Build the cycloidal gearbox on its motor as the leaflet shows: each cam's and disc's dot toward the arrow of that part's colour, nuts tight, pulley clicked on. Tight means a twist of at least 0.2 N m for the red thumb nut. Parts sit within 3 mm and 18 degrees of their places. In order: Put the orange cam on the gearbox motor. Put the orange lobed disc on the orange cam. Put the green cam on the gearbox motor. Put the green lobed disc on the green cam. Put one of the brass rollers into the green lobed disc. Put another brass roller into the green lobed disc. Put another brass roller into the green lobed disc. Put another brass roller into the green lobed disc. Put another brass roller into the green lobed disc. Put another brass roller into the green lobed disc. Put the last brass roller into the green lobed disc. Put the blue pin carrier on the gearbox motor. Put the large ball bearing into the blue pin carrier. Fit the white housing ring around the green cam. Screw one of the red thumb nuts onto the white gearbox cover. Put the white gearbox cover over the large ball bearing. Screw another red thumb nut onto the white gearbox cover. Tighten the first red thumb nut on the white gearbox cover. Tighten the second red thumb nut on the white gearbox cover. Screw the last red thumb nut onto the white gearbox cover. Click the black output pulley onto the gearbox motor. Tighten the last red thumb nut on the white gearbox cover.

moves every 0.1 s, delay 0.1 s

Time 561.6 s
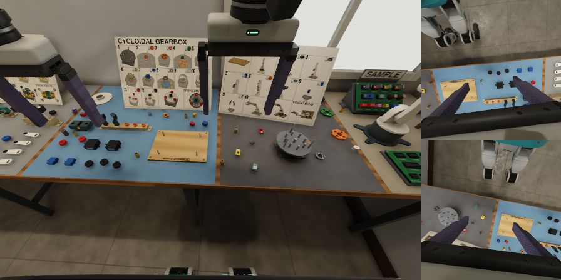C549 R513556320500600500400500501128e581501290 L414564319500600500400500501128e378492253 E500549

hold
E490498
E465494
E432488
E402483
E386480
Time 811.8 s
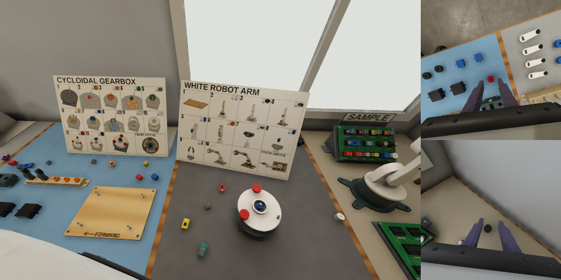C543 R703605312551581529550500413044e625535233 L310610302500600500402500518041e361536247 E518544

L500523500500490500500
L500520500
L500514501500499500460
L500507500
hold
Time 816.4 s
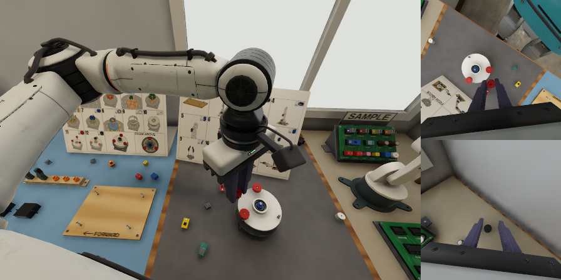C543 R703605312551581529550500413044e625534233 L516586293505600497421502439024e437525318 E518544

L552512487502495503500e561496488
L542513489502496502500
L529513493502498501500
L516512497501499500500
L507507498
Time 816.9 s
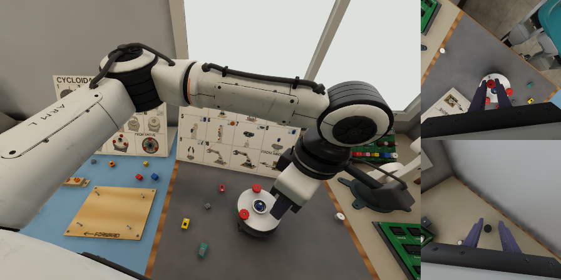C543 R703605312551581529550500413044e625535233 L539593287500600500425500434024e467525313 E518544

hold
hold
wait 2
L500500501
hold
hold
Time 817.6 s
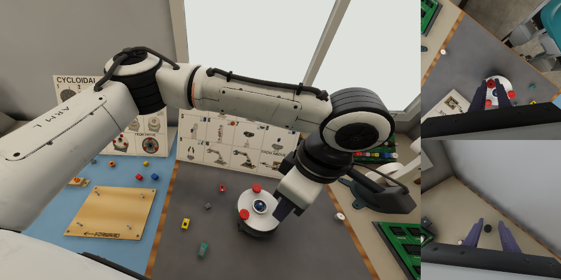C543 R703605312551581529550500413044e625535233 L540594287500600500425500434024e469526312 E518544

hold
R499508501 L501506499
R499516503 L501511498
R499524504 L501511499
R500527502 L500509499
R500523501 L500510500
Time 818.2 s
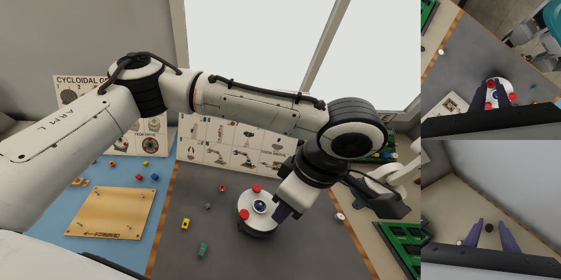C543 R702612313551581529550500413044e624538236 L540597286500600500425500434024e469528312 E518544

R500515500 L500511500
R500507501 L500506500
R500502500 L501502500
hold
hold
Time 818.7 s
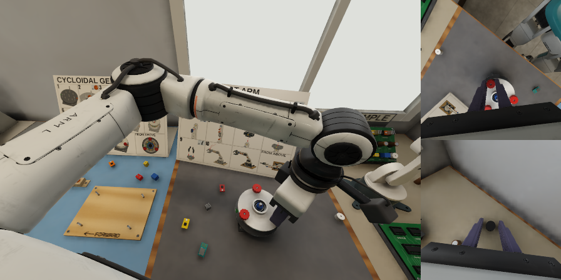C543 R702619314551581529550500413044e623542238 L540601286500600500425500434024e470530313 E518544

hold
hold
R501500500
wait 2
R501501500500500500460 L501502500500516500500
R501501500500500500460 L501502500500533500500
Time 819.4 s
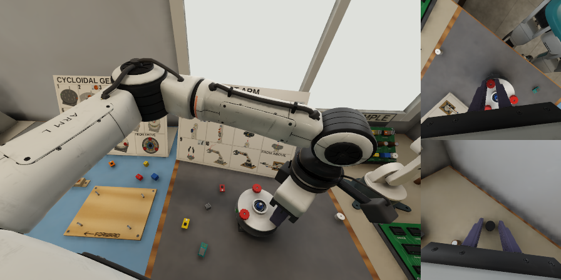C543 R703619313551581529550500413044e623542238 L540601286500600500423500436024e470530313 E518544

R500501501500500500460 L501502500500545500500e502499499
L501502500500552500500
R500500500500499500462 L501502500500555500500
L501502500500555500500
L501502500500555500500
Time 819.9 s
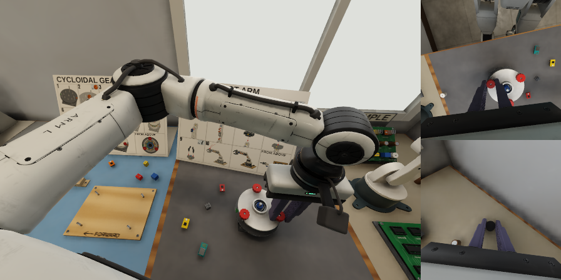C543 R703619313551581529550500414026e623542238 L540600286500600500402500522024e470531313 E518544

L501502500500556500500e500500500
L501502500500556500500
L501502500500555500500
L501502500500555500500
L501502500500556500500
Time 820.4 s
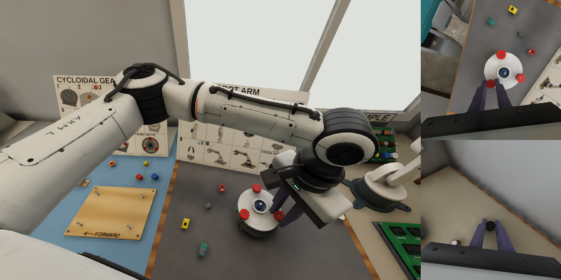C543 R703619314551581529550500414026e623542238 L540601286500600500469500595024e470532313 E518544

L501502500500556500500e500500500
L501502500500555500500
L501502500500555500500
L501502500500556500500
L501502500500556500500
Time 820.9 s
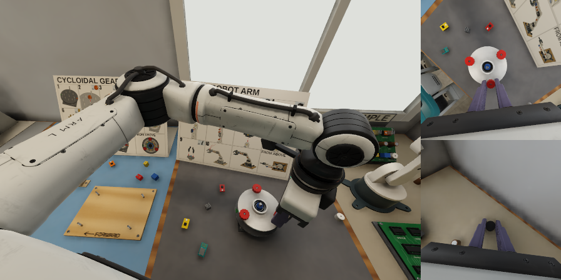C543 R703619314551581529550500414026e623542238 L540601286500600500567500574024e470533313 E518544

L501502500500555500500e500501500
L501502500499555500500
L501502500499556500500
L501502500500556500500e500501500
L501502500500555500500
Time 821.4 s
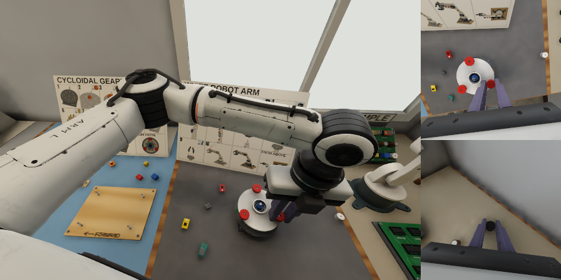C543 R703619314551581529550500414026e623542238 L540601286500600500598500478024e470534313 E518544

L501502500500555500500
L501502500500556500500e500501500
L501502500500556500500
L501502500500554500500
L501502500500548500500
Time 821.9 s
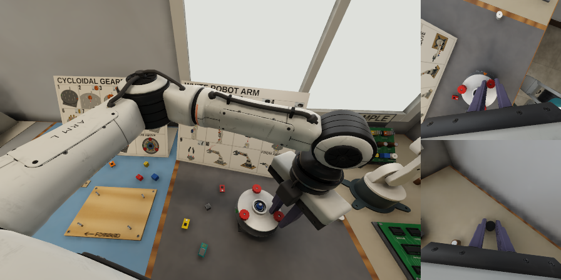C543 R703619314551581529550500414026e623543238 L540601286500600500530500405024e470535313 E518544

L501502500499540500500
L501502500500524500500e501499499
L501502500500508500500
hold
hold
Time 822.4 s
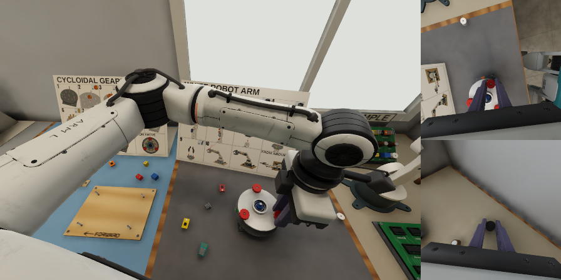C543 R703619314551581529550500414026e623542238 L540601286500600500483500401024e470534313 E518544

R500494500 L501502500500500500510
R500485500 L501502500500497500507
R499475499 L501502500500484500500
R497470498 L501502500500468500500
R494471495e506479485 L501501500500455500500e501499500
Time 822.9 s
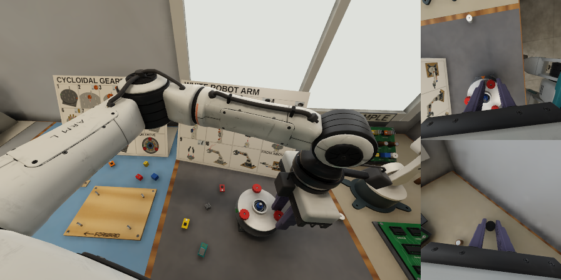C543 R702611313551581529550500413026e625538235 L540601286500600500500500400031e470535313 E518544

R490475493499499500500e506479483 L500499500500448500500
R486476491 L500499500500445500500
R482476488499499500500 L500500500500444500500
R477479486498498500500 L500500500501444500500
R473484484498497500500 L500500500501445500500e499495500
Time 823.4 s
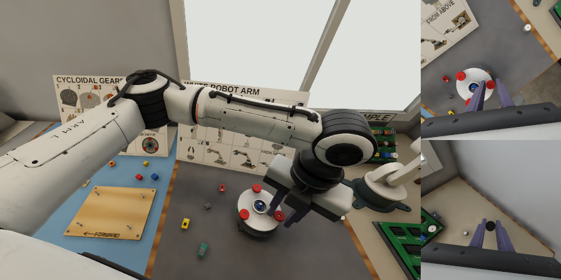C543 R695596308551581529552498414026e628528223 L540601286500600500585500447031e470535313 E518544

R469487481498497500500 L500500500500445500500
R466488480498497500500 L500500500500445500500
R462490479497496499500 L500500500500445500500
R459492479497496499500 L500500500500444500500e499496500
R456493481497496500500 L500500500500444500500
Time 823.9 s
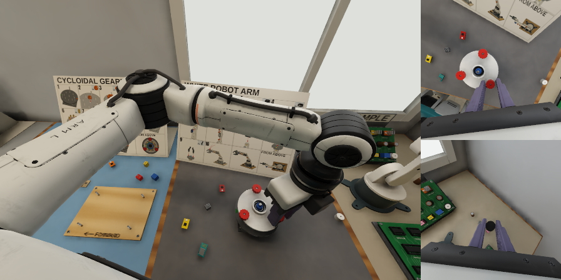C543 R676589298551581530557494418026e630526205 L540602286500600500588500548031e470534313 E518544

R455494483496496500500 L500499500500445500500
R455494485496495499500e499500487 L500499500500445500500
R455495488496495499500 L499501500500444501500
R455496490496495500500 L500501500500444501500
R454496493496495500500 L500500500500445500500
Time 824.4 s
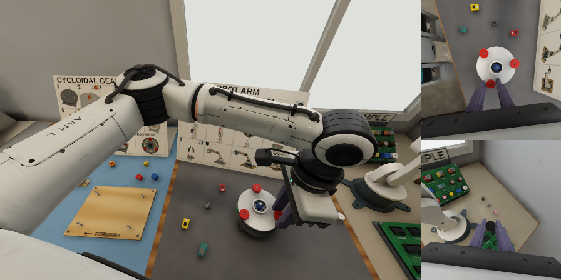C543 R651586289550581530564488424026e630529195 L540601286500600500501500600031e470533313 E518544

R456496496497495500500 L500499500500445500500e499495500
R459496498497495500500 L499500500500444500500
R469497500497496500500e500489513 L500500500500444500500
R480499501 L500500500500445500500
R490500500499499500500 L500500500500445500500
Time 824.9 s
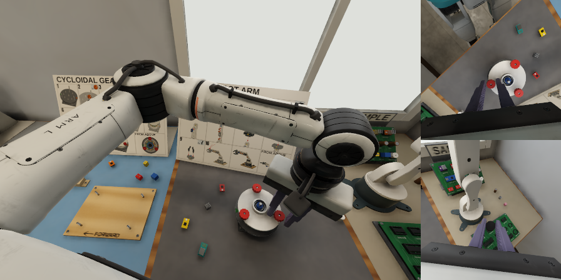C543 R631583288549582530570484430026e630526199 L540601286500600500413500550031e470531312 E518544

L501500500500445500500
L500500500500445500500
L500500500500445500500
L500500500500451500500e499495500
L500500500500461500469
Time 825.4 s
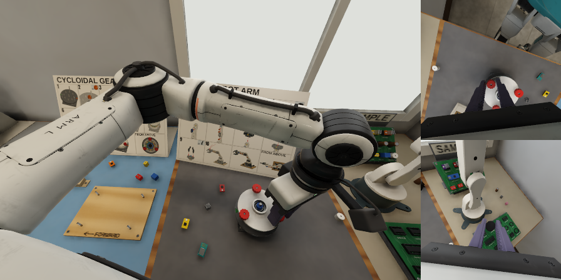C543 R629583288548582530570484431026e630525200 L540601286500600500413500450031e470531312 E518544

R500500500 L500500500501478500500
L500500500500492500500
L500500500500499500500
hold
hold
L501500500500503500500
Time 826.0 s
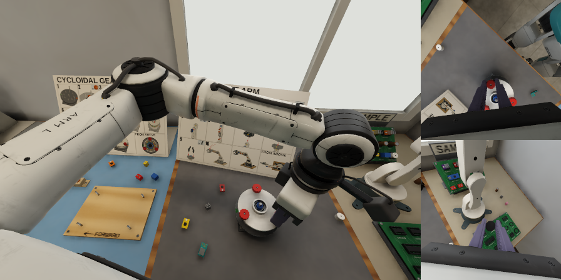C543 R629583288548582530570484431026e630525200 L540601286500600500431500428024e470530312 E518544

L501500500500517500500
L501500500500532500500
L501500500500545500500
L501500501500553500500
L501500501500555500500e500501500
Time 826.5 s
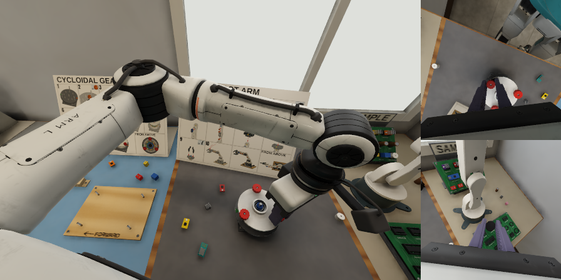C543 R629583288548582530570484431026e630525200 L540601286500600500407500464024e470531312 E518544

L501500501499556500500
L501500501499556500500
L501500501500556500500e500501500
L501500500500556499500
L501499500500557499500
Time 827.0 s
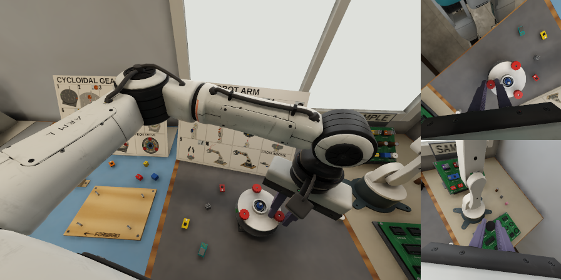C543 R629583288548582530570484431026e630525200 L540601286499600500422500563024e470532313 E518544

L501499500500557500500e500501500
L501499500500556500500
L501499500500555500500
L501499500500555500500e500500500
L501499500499556500500
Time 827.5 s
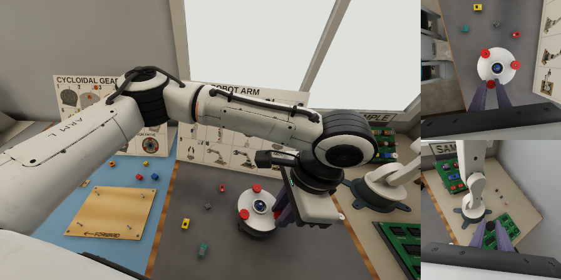C543 R629583288548582530570484431026e630525200 L540601286499600500518500598024e470533313 E518544

L501499500499556500500
L501499500500555500500e500500500
L501499500500555499500
L501499500499556500500
L501499500500556500500e500500500
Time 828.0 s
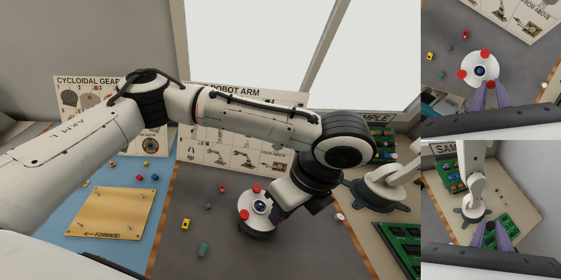C543 R629584288548582530570484431026e630525200 L540602286500600500595500532024e470534313 E518544

L501499500500556500500
L501499500500556500500
L501499500500555500500e499498500
L501499500499555500500
L501499500499556500500
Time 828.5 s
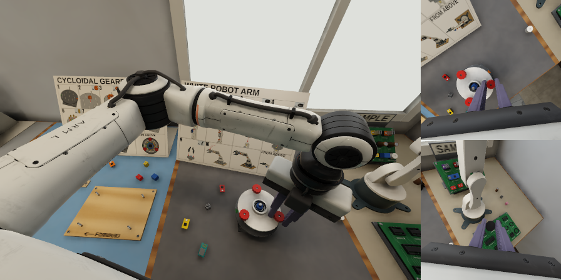C543 R629583288548582530570484431026e630525200 L540601286500600500574501433024e470534313 E518544

L501499500500555499500
L501499500500548499500e498499501
L500499500500539500500
L500499500500523500500
hold
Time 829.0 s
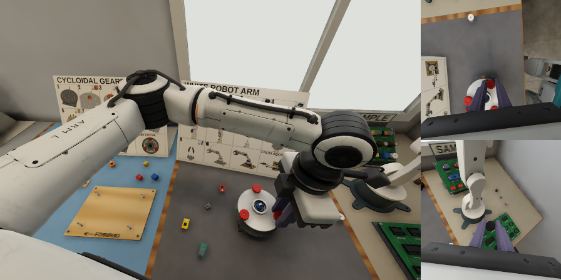C543 R629584288548582530570484431026e630525200 L540602286500600500490500401024e470535313 E518544

L500499500500501500500
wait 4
L500498500
hold
hold
L500498500500500500510
L500498500500500500507
hold
hold
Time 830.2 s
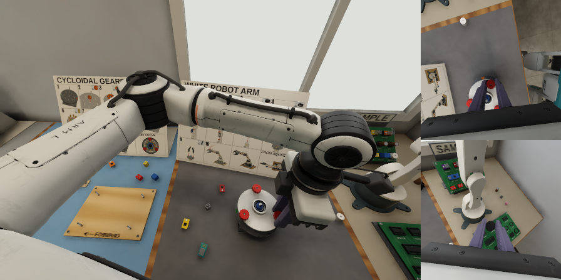C543 R629584288548582530570484431026e630525200 L540601286500600500483500401032e470535313 E518544

L500500500500491500500
L500501500500475500500
L500501499500461500500e500499500
L500500499500451500500
L500500500500446500500
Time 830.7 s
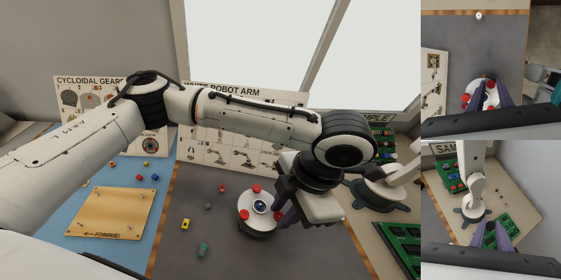C543 R629584288548582530570484431026e630525200 L540601286500600500517500402031e470535313 E518544

L500500500500445500500e499497500
L500500500500445500500
L500500500500445500500
L500499500500444500500
L500500500500444500500e500497500
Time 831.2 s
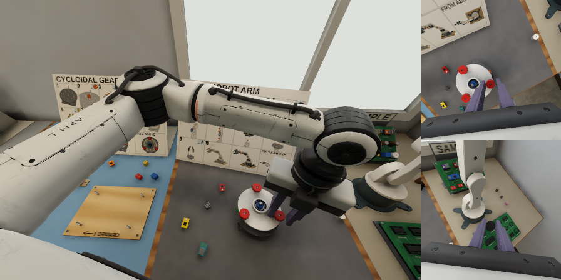C543 R629583288548582530570484431026e630525200 L540600286500600500594500465031e470533313 E518544

L500500500500445500500
L500500500500445500500
L500501500500444500500
L500500500500444500500e500498500
L500500500500445500500
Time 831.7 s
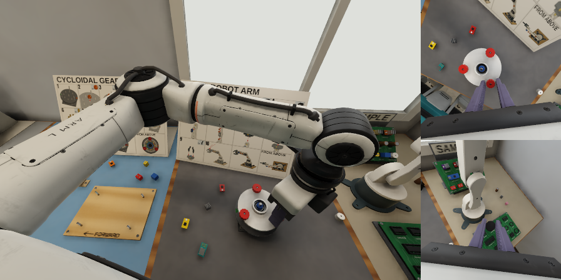C543 R629583288548582530570484431026e630525200 L540601286500600500576500565031e470533313 E518544

L500500500500445500500
L499500500500445501500e502497499
L500500500500445500500
L500500500500444500500
L500500500500444500500e499496500
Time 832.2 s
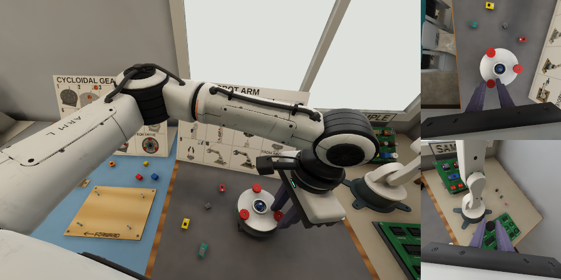C543 R629584288548582530570484431026e630525200 L540601286500600500480500598031e470532313 E518544

L500500500500445500500
L500499500500445500500
L500499500500444500500
L500500500500444500500
L500501500500445500500e500497500
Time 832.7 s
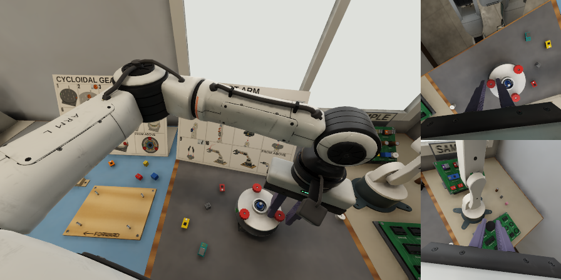C543 R629583288548582530570484431026e630525200 L540600286500600500405500530031e470531312 E518544

L500500500500445500500
L500500500500448499500
L500500500500455499500e499495500
L500500500500469500469
L500500500500486500500
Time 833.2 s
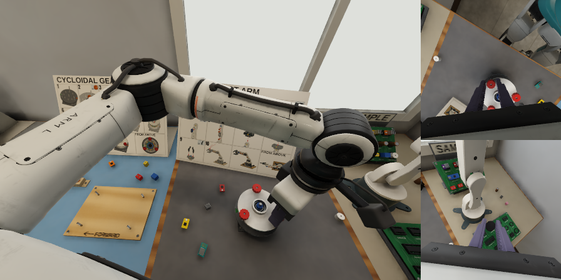C543 R629583288548582530570484431026e630525200 L540601286500600500422500437031e470529312 E518544

L500500500
hold
hold
hold
L500500500500509500500
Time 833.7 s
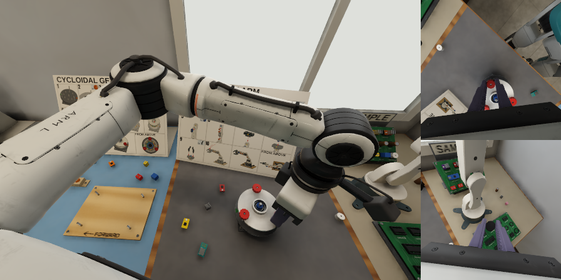C543 R629583288548582530570484431026e630525200 L540601286500600500431500428024e470529312 E518544

L500500500500525500500
L500500500500539500500
L500500500500549500500
L501500500500554500500
L501500500500555500500e500500500
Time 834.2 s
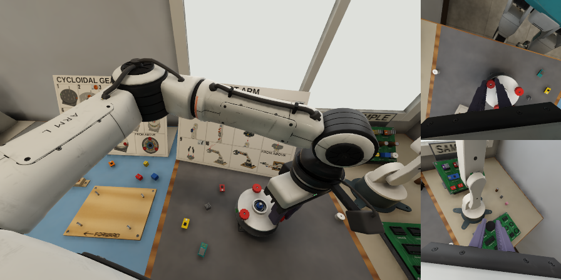C543 R629583288548582530570484431026e630525200 L540601286500600500403500474024e470531313 E518544

L501500500500555500500
L501500500500555500500
L501500500500556500500
L501500500500556500500e500501500
L501500500500555500500
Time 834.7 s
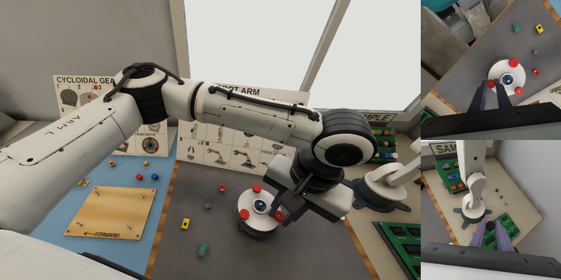C543 R629583288548582530570484431026e630525200 L540601286500600500430500572024e470532313 E518544

L501500500500555500500
L501500500500556500500
L501499500500556500500e500500500
L501499500500555500500
L501499500500555500500
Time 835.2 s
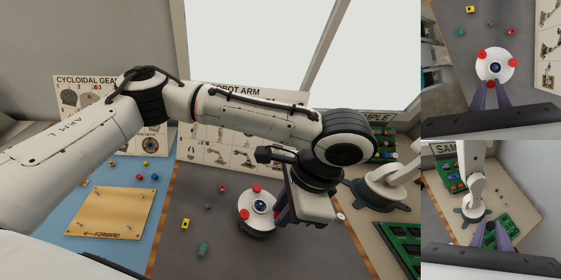C543 R629583288548582530570484431026e630525200 L540601286500600500529500596024e470533313 E518544

L501499500500556500500e500500500
L501499500500556500500
L501499499500556500500
L501499499500555500500
L501499499499555500500e500499500
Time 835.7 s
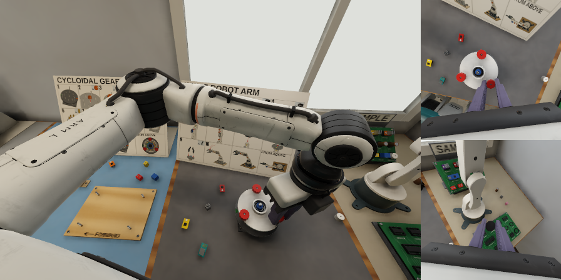C543 R629584288548582530570484431026e630525200 L540601286500600500598500522024e470534313 E518544

R500500500 L501499499499556500500
L501499499500556500500
L501499500500556500500
L500499500500556500500
L500499500500555500500e499498500
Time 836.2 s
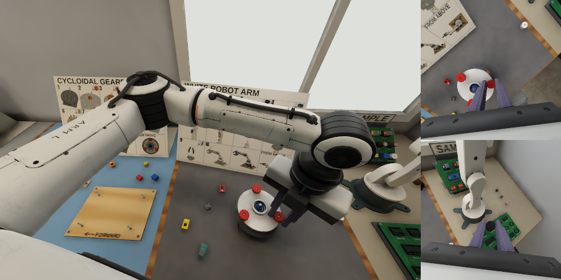C543 R629584288548582530570484431026e630525200 L540602286500600500567500425024e470535313 E518544

L500499500500551500500
L500499500500545500500
L500499500500532500500
L500499500500514500500
hold
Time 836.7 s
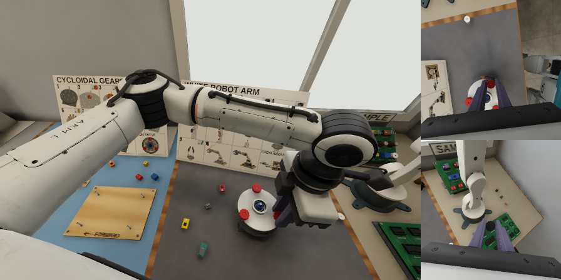C543 R629583288548582530570484431026e630525200 L540601286500600500486500401024e470535313 E518544

hold
L500499500500500500510
L500499500500500500507
hold
hold
L500500500500498500500
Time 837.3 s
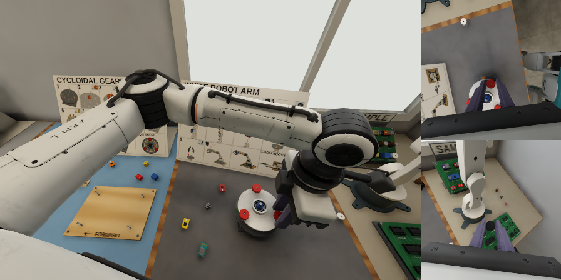C543 R629583288548582530570484431026e630525200 L540601286500600500483500401031e470535313 E518544

L500500500500484500500
L500500500500467500500e500498500
L500501499500455500500
L500501500500448500500
Re500500499 L500500500500445500500e500498500
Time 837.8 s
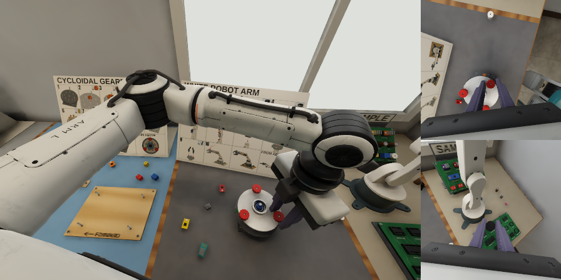C543 R629584288548582530570484431026e630525201 L540601286500600500536500407031e470535313 E518544

L500499500500445500500
L500500500500445500500
L500500500500444500500e500499500
L500500500500444500500
L500500500500445500500
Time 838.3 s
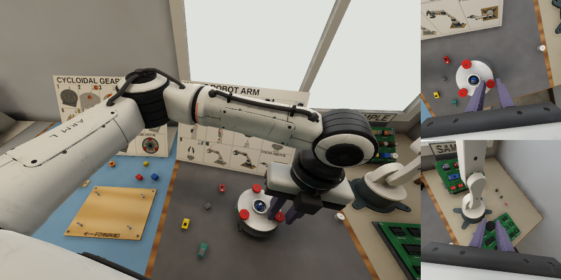C543 R629584288548582530570484431026e630525200 L540601286500600500599500486031e470534313 E518544

L500500500500445500500e500498500
L500500500500445500500
L500500500500445500500e499495500
L500500500500444500500
L500499500500444501500
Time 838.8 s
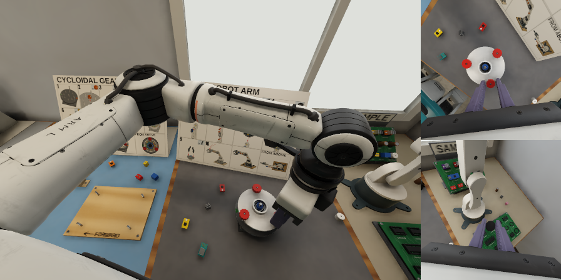C543 R629583288548582530570484431026e630524200 L540600286500600500561500580031e470532313 E518544

L500499500500445500500
L500501500500445500500
L500501500500444500500
L500500500500444500500e500497500
L500500500500445500500
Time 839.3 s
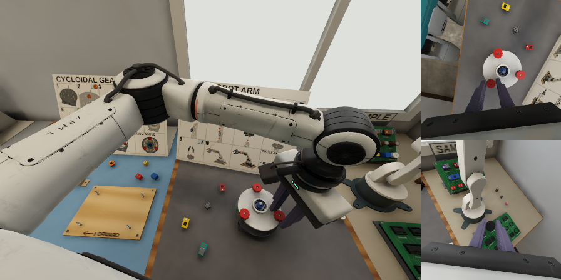C543 R629583288548582530570484431026e630525200 L540600286500600500460500591031e470532313 E518544

L500500500500445500500
L500500500500444500500e499495500
L500500500500444500500
L500500500500445500500
L500500500500445500500
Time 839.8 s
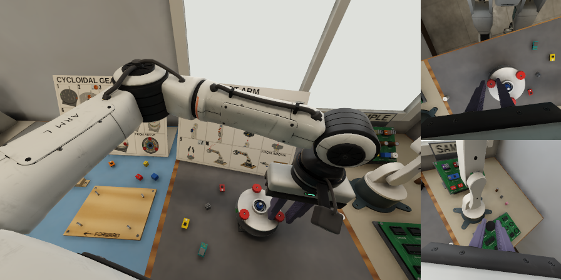C543 R629583288548582530570484431026e630525200 L540601286500600500400500509031e470530312 E518544

L500500500500446500500e499496500
L500500499500452499500
L500500500500460500469
L500499501500477500500
L500500500
